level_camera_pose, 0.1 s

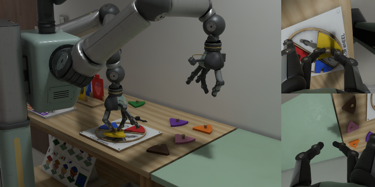R 252 389 1314, 0 100 0, -51 0 86, 24, tips 0 -21 145, 23 102 130, 0 20 147, -23 102 130. L -106 600 1476, -2 100 1, -92 -2 -39, 10, tips 0 15 145, 23 -94 137, 0 -13 147, -23 -87 140. Base. Camera 664, 0 29 96, 100 0 0
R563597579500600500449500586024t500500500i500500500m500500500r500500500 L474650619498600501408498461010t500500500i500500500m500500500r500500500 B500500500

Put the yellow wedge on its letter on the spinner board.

Rt500499499i500500499r500500499 L474651619499600500408499460000t500494498i500500499m500510497
